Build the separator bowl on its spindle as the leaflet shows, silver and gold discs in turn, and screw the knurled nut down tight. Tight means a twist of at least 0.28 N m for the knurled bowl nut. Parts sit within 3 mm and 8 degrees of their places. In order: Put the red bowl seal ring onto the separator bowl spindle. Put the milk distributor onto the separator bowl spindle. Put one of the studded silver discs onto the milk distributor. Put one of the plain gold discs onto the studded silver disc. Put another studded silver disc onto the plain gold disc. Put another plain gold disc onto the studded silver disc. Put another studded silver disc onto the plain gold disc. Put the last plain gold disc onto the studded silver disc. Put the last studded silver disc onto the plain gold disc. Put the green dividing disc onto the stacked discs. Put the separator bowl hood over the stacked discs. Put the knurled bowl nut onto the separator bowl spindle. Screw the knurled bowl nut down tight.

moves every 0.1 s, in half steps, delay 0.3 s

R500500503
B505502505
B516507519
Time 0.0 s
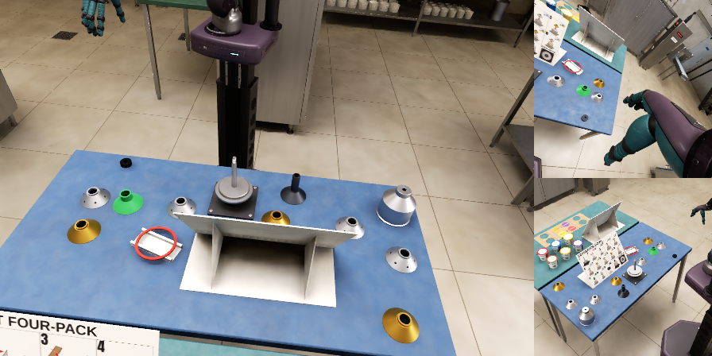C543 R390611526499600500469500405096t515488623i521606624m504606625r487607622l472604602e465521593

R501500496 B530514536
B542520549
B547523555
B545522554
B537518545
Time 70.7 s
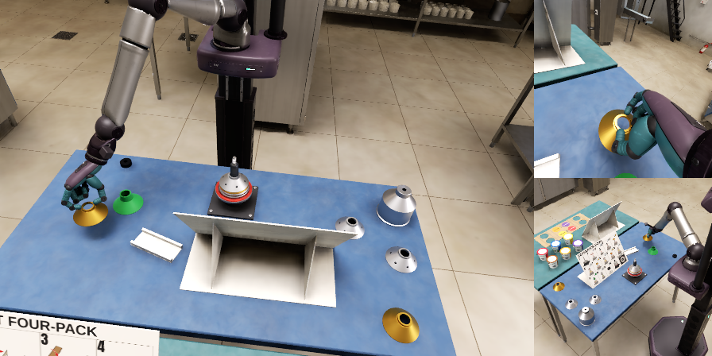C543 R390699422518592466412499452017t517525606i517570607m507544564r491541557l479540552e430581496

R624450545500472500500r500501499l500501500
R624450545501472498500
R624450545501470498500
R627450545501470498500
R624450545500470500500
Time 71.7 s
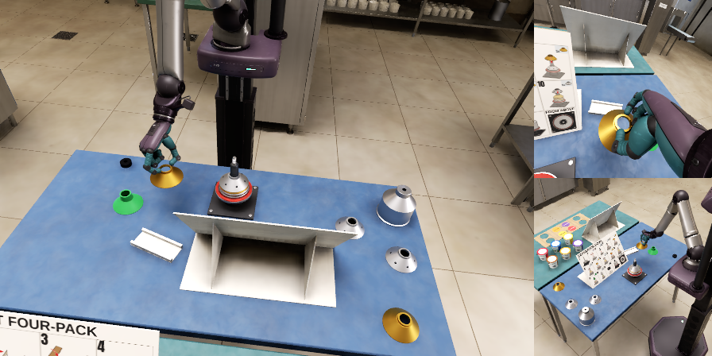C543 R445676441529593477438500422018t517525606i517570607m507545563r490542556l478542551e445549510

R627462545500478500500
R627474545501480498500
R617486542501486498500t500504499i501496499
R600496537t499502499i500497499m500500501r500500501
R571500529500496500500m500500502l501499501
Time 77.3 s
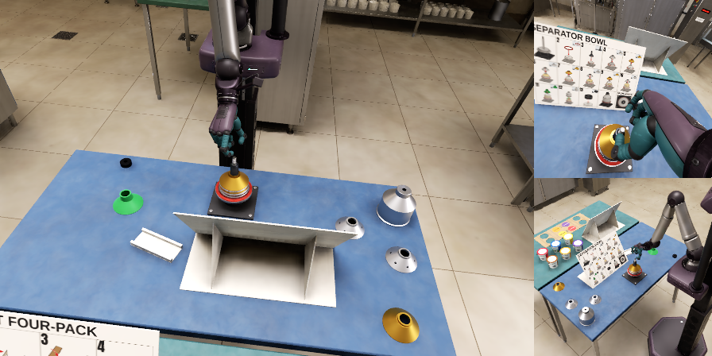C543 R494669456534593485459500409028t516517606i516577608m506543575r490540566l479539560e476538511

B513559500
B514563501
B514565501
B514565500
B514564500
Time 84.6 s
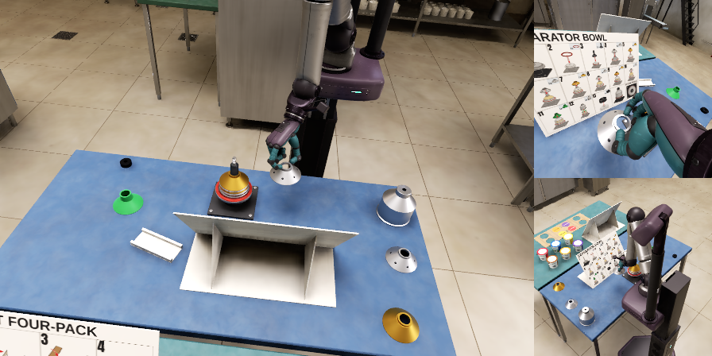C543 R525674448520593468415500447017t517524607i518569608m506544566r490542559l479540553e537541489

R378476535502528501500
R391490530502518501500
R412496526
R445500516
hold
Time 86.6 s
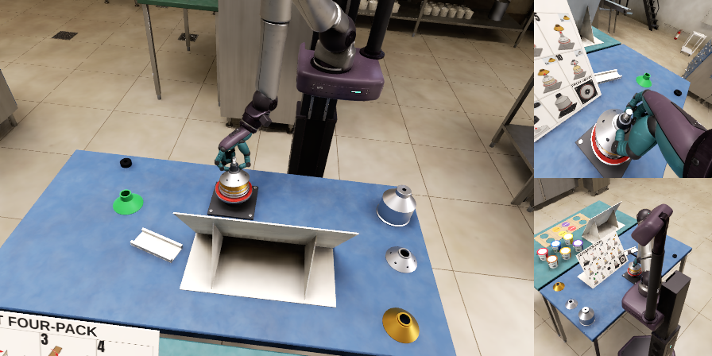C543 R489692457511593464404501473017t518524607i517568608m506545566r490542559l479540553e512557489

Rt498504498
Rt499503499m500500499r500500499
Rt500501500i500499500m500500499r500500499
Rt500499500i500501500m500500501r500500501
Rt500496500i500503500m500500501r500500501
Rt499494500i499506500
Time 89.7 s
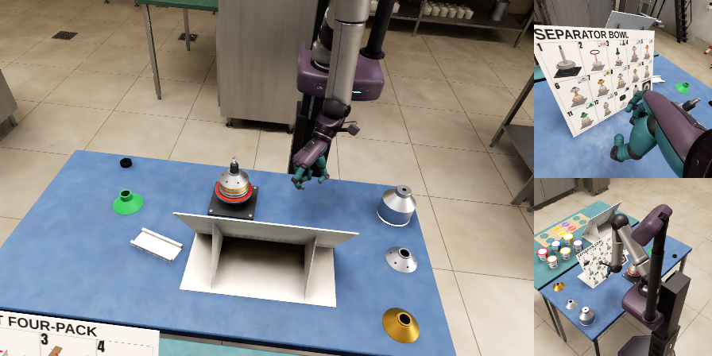C543 R549682434520593468415500447029t517516607i516577608m506544574r490540565l479539559e556548475

R604524421500464500500
R597524413498464499500
R592524409498466499500
R586524402500466500500
R579522397500466500500
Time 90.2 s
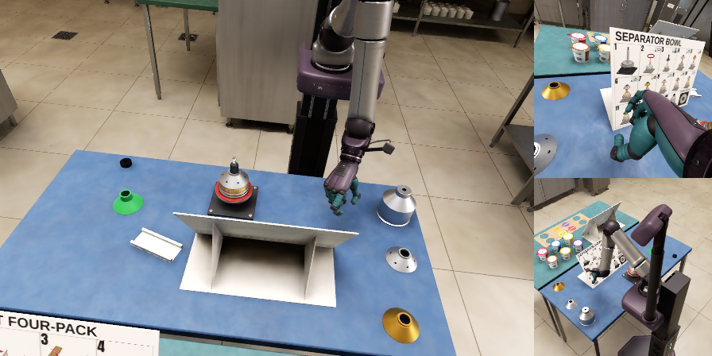C543 R573688418527593475431500427029t517516607i516577608m506544574r490540565l479539559e566555468

R571522391500468500500
R564520388498468499500
R554520380498470499500
R547520377498472499500
R536518374498476499500
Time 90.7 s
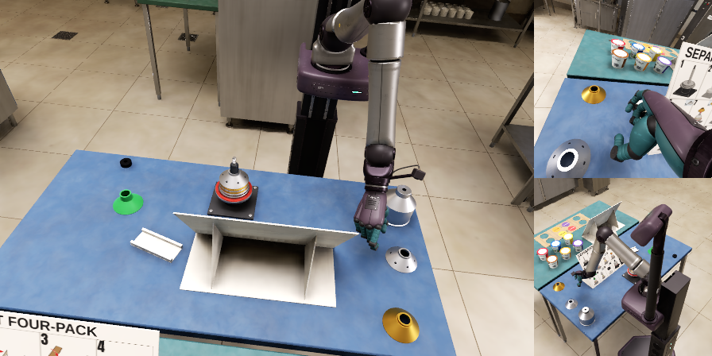C543 R594694394533593483454500411029t517516607i516577608m506544574r490540565l479539559e574568461

R528520375498478499500
R516528384498482499500
R511542400500488500500
R505556431
R504560462497498500500
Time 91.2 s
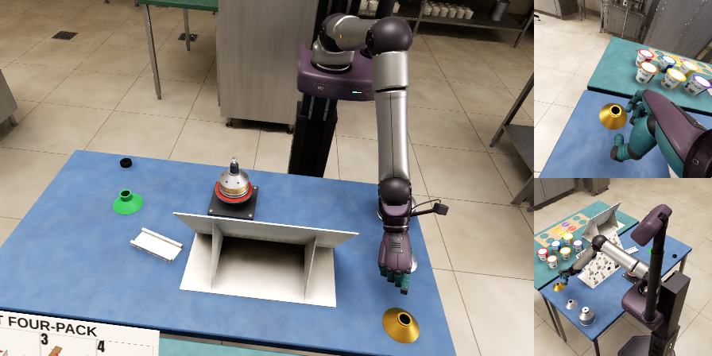C543 R603698369536593490471500404029t517516607i516577608m506544574r490540566l479539559e576582455

R498544486
R497522498
hold
R498500503500500500500
hold
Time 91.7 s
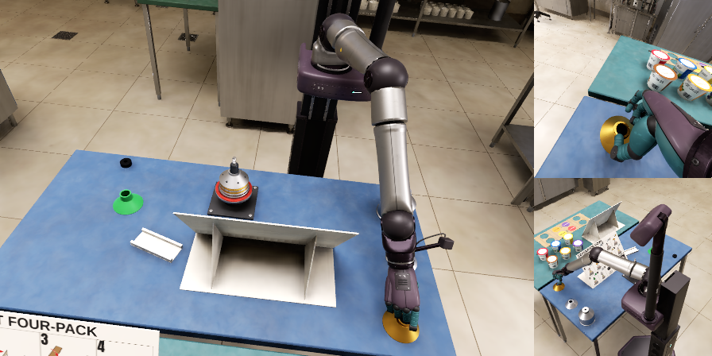C543 R605710355536593492477500403029t517516607i516577608m506544574r490540566l479539559e580603451

hold
R493514502
R489528504
R489538504
R494534505
R498520503
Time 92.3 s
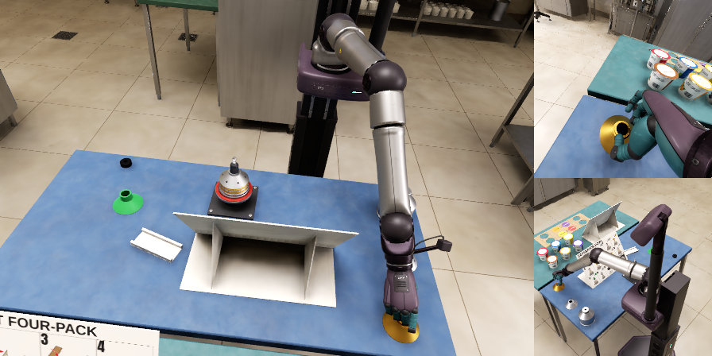C543 R605711355536593491477500403029t517516607i516577608m506544574r490540566l479539559e579604451

hold
hold
R498498503
hold
hold
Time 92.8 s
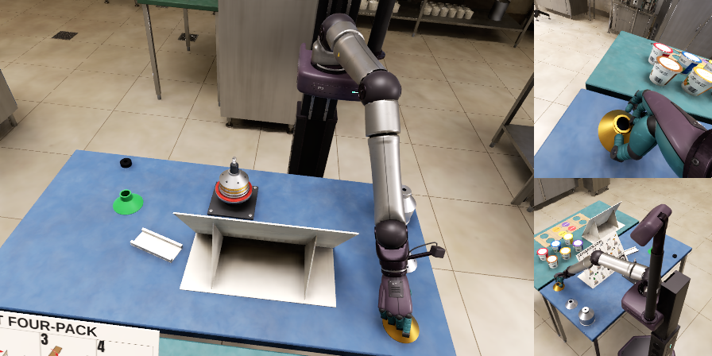C543 R604717355536593491477500403029t517516607i516577608m506544574r490540566l479539559e578610451

hold
hold
R498496503
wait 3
Rt500506499i500494500
Rt501513499i501488500
Rt501509500i501493500
Rt500501499i500500499m500500499r500501500l500500499
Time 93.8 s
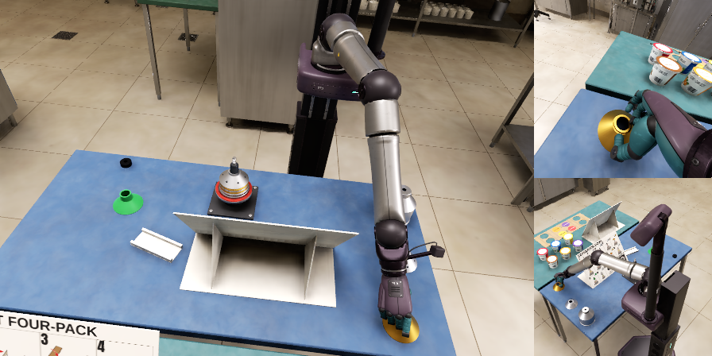C543 R604717355536593491477500403029t516517607i516577608m506544574r490540566l479539559e578610451

Rt500502499i501498498m500500497r500501498l500500497
Rt500503498i501496498r500500497
Rt500505499i500495499m500500497r500500497l501500497
Rt500506499i500494499m500500497r500500497
R498494503m500500497r500500497l501501498
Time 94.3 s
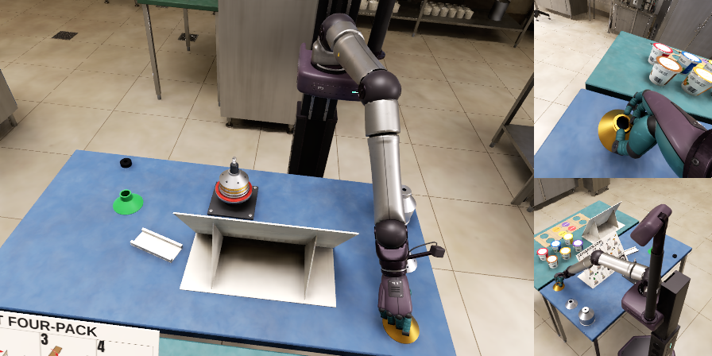C543 R604717355536593491477500403017t517525606i517570607m506544572r490540564l479539557e578610451

R498478503i501494498m500500497r500500497l500500498
R497454508t501507498i501493498m500500497r500500497l500500498
R494424521m500500497l500500498
R493410542
R487418576500504500500m500500497r500501498l500501499
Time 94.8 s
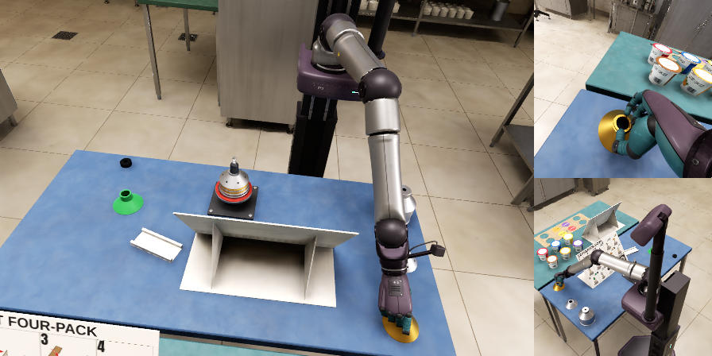C543 R604714355536593491477500403016t517525607i517569608m506544567r490540559l479540554e578606451

R482438605500510500500
R477456626501516498500
R469464632501520498500t500507497m500501499r499501499l500501499
R458466634501522498500
R449466632502524501500
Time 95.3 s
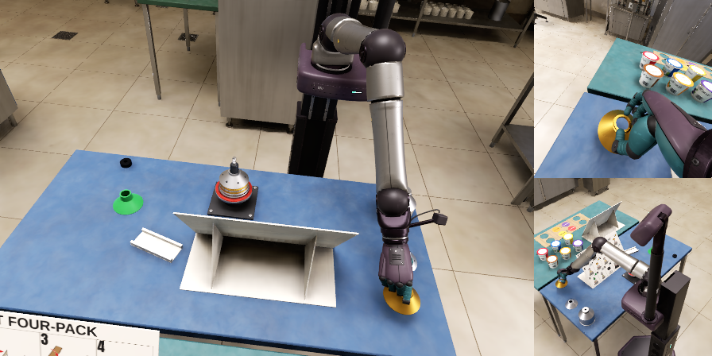C543 R602700368536593489473499404016t517525607i517569608m506544563r491541557l479541552e574586453

R438466626502526501500i501493497r500502499e470428535
R429466622502528501500e469434537
R419464615500532500500
R413464610501532498500
R406464602501534498500
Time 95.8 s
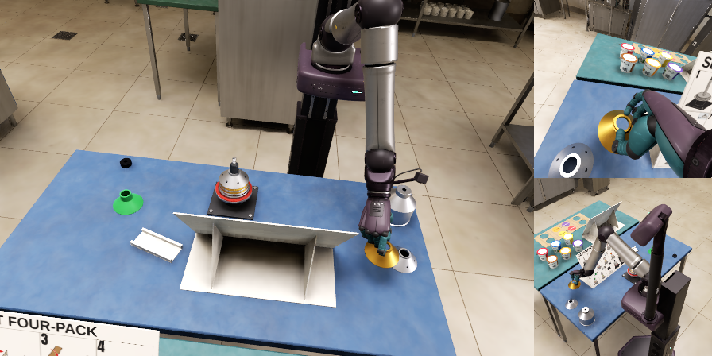C543 R592692396534593483457500410017t517525607i517569608m506545562r490543556l478542551e567566461

R398464596500534500500
R393464590500536500500
R389464586500536500500
R386464579500536500500
R383464574502534501500
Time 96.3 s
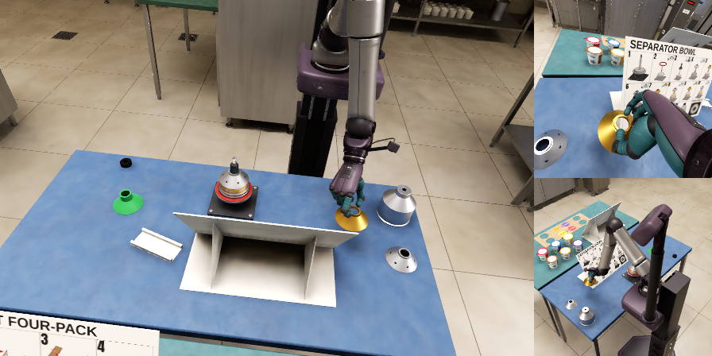C543 R573684418529593476436500423017t517525607i517569608m506545562r490543556l478542551e559554469

R381462570502534501500
R379464566500534500500
R378464560500532500500
R376464556500530500500
R374464552500528500500
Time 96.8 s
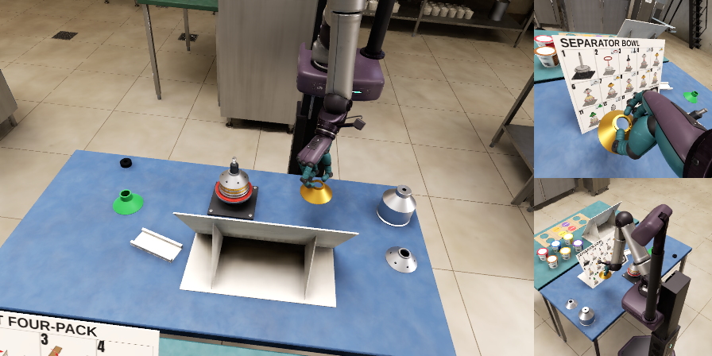C543 R548676434522593469418500442017t517525607i517569608m506545562r490543556l478542551e551544480

R373464551500528500500
R373468551500526500500
R373472551500524500500
R373480551502520501500
R375486551502514501500
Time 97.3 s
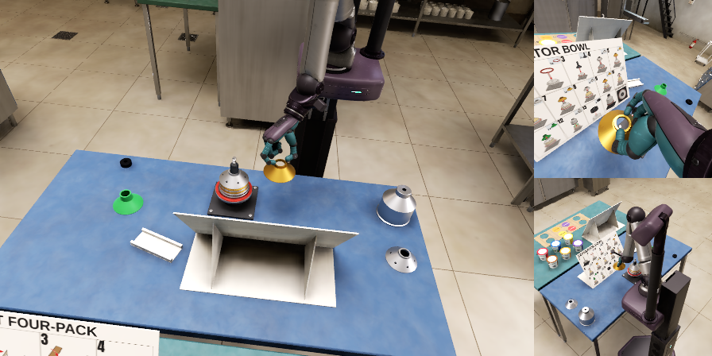C543 R520669445515593465408500462017t517525607i517569608m506545562r490543556l478542551e542537493

R390494544500510500500
R412500539
R446502524500502500500
hold
hold
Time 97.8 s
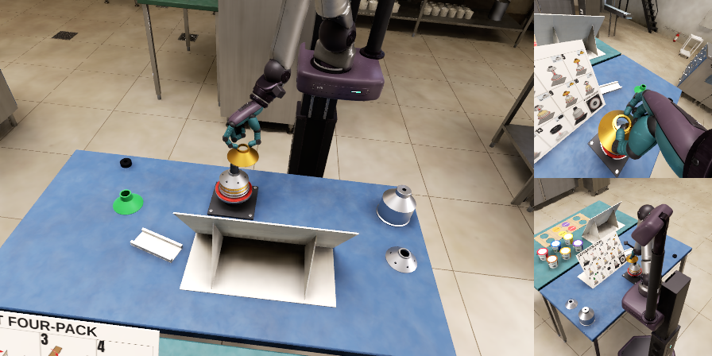C543 R494665455510593464404500473017t517525607i517569608m506545562r490543556l478542551e532535503

hold
hold
hold
hold
R503500502
hold
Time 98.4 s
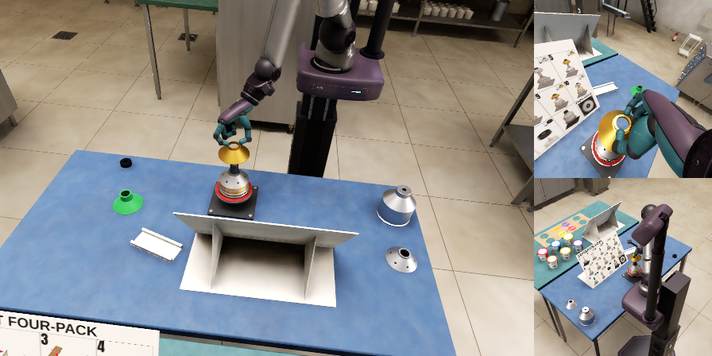C543 R489666457510593464404500473017t517525607i517569608m506545562r490543556l478542551e528536506

hold
Rt499507498
hold
hold
R502524501
R500550500
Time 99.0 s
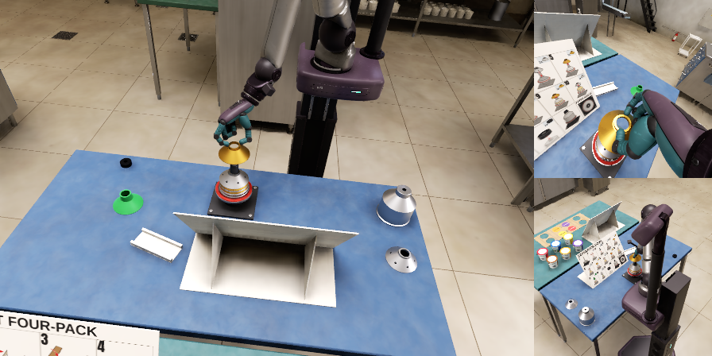C543 R489666457510593464404500473017t517525607i517569608m506545562r490543556l478542551e528536506

R500576500
R500584500
R500580503
R502572504
R500558503
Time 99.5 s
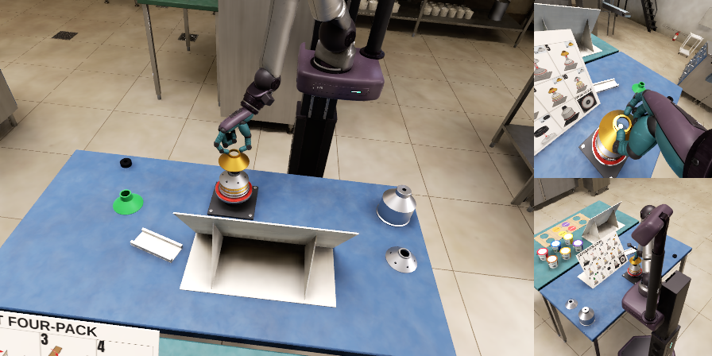C543 R489675457510593464404500473017t516525607i517569608m506545562r490543556l478542551e522541501

R500548503
R500530503e477530490
hold
hold
hold
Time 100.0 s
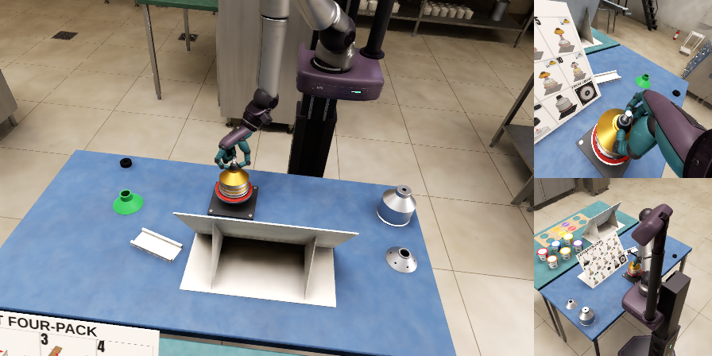C543 R489689457510593464404500473017t516525607i517569608m506545562r490543556l478542551e512554493

hold
Rt500503499i500497499
Rt500500501i500499500
Rt500498500i500502500
Rt499495501i499505500
Rt499492500i499509500m500499503r500499502l500499501
Ri499506500m500499507r500496503l501497503
Rt500497499m500498507r500499505l501498505
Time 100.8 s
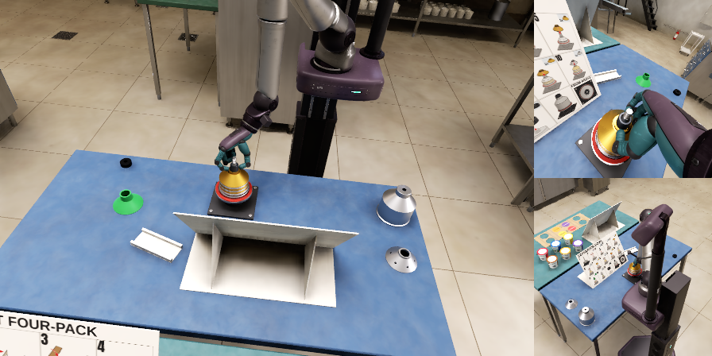C543 R489690457510593464404500474018t516524607i517569608m506545562r490543556l478542551e510556493

Rm500500506r500499504l500499503
R502482501m500500505r500501505l500500502
R502452501m500501504l500500502
R503424500m500501504r500500503
R507406500m500500502l501500502
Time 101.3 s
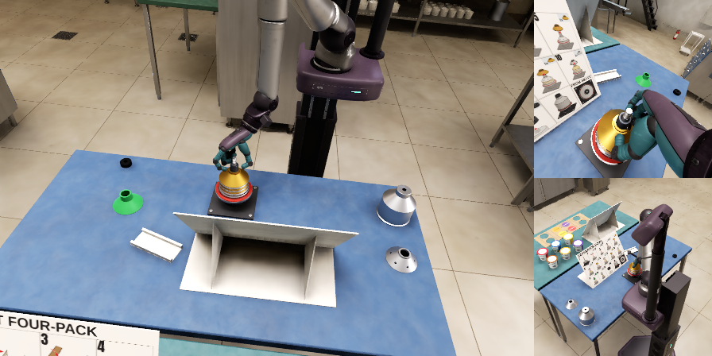C543 R489690457510593464404500474028t516517607i516577608m506543570r490541561l479539555e510556493

R525418494r500499502
R549444482m500500499l500500502
R579478470500498500500
R603500458500496500500l500500501
R618514452500490500500
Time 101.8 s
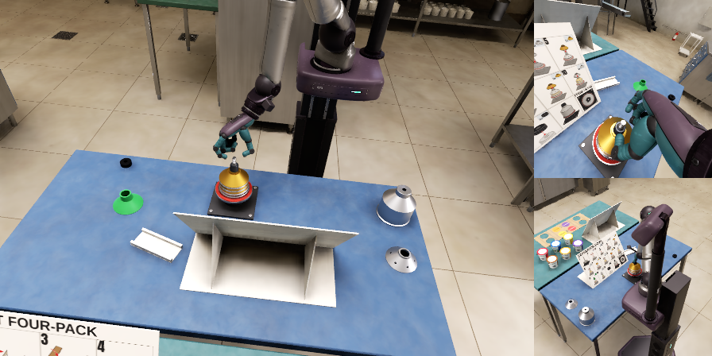C543 R491675456510593464404500474028t516517607i516577608m506543575r490540565l479539558e524541499

R626524451500482500500
R626528451500476500500
R626528451500470500500
R625528452500466500500
R625528452500462500500
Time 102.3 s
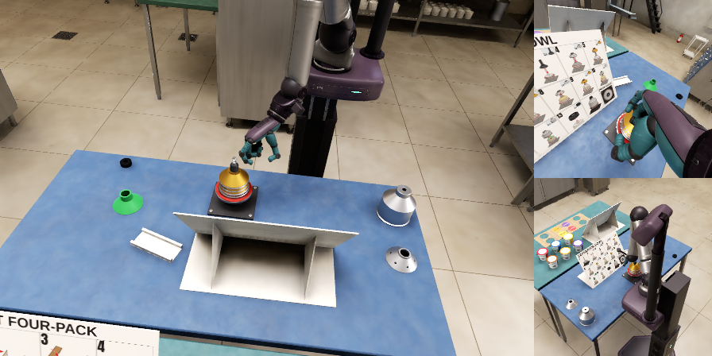C543 R512675448512593465405500468028t516517607i516577608m506544574r490540566l479539559e534542490

R625530452498460499500
R625530449498456499500
R625530449500456500500
R625528449500454500500
R625528452500454500500
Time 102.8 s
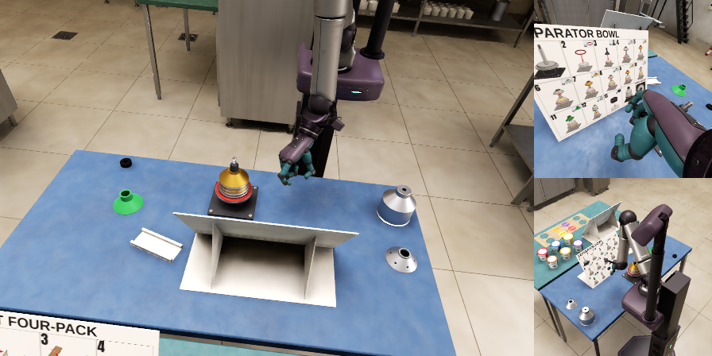C543 R540682437520593469416500445028t516517607i516577608m506544574r490540566l479539559e543548478

R625528452498454499500
R625528449498454499500
R625530449501456498500
R625530449501456498500
R626528451500458500500
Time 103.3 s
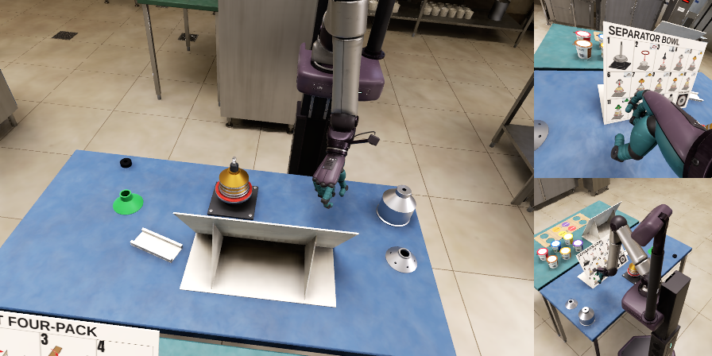C543 R567688426529593477439500420028t516517607i516577608m506544574r490540566l479539559e552555469

R625526449498462499500
R626526451498466499500
R621534454498470499500
R614546457500474500500
R590560465500482500500
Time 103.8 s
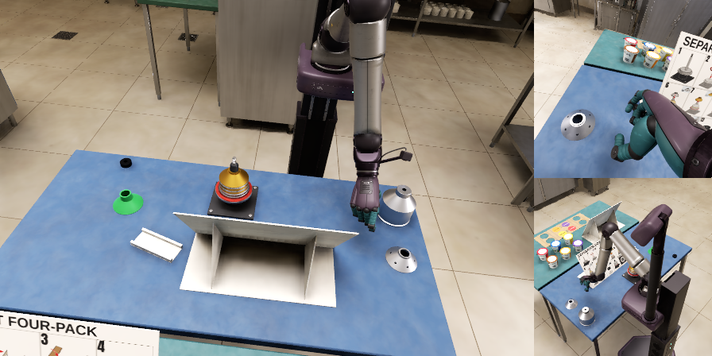C543 R595695415535593488468500405028t516517607i516577608m506544574r490540566l479539559e562564462

R558568477500490500500
R527558491
R510534497
R502512501498500499500
hold
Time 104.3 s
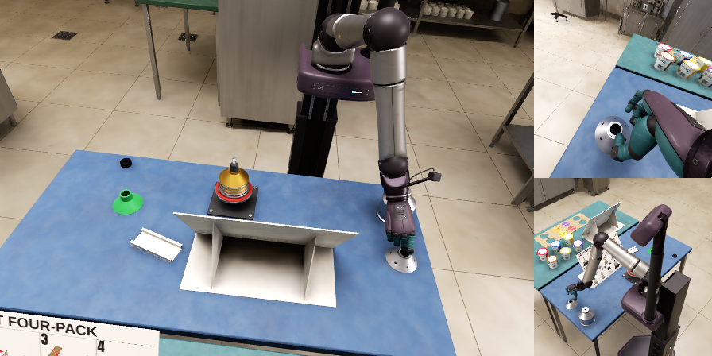C543 R618706406537593495485501401028t516517607i516577608m506544574r490540566l479539559e574577456

hold
hold
hold
hold
R496498502
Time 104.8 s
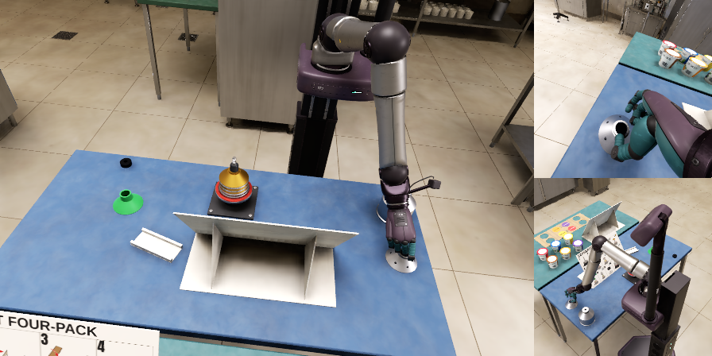C543 R619710405537593495485500401028t516517607i516577608m506544574r490540566l479539559e575582455

hold
R496496502
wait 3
R496516502
R496532502
R496540502
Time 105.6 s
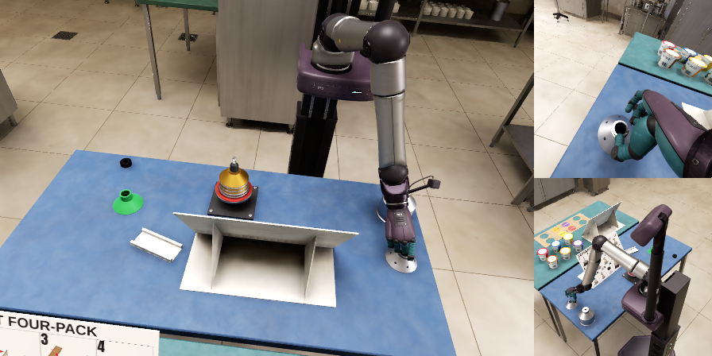C543 R619710405537593495485500401028t516517607i516577608m506544574r490540566l479539559e575582455

R497534500
R498520503
hold
hold
hold
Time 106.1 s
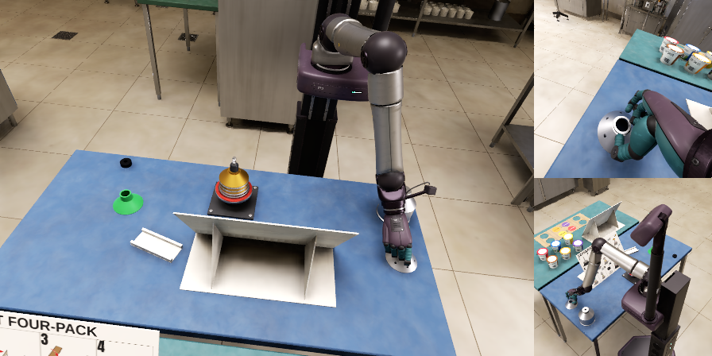C543 R619717405537593495485500401028t516517607i516577608m506544574r490540566l479539559e575588453

R499498504
R501498506
hold
R499498504
hold
hold
